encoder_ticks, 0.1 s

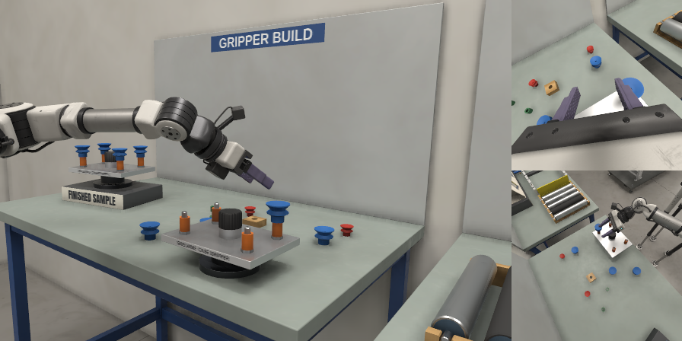R joints -45 102 82 114 122 61 -63, 836 -164 180, 77 -27 -58, -33 -94 0, 65. Torso joints 576. Base. Camera 167 -689 335, 77 61 -16, 62 -78 2
1536,3209,2979,3350,3441,2742,1331,65,576,0,0,2048

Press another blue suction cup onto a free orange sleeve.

1481,3196,2997,3336,3448,2709,1350,73,575,0,0,2048
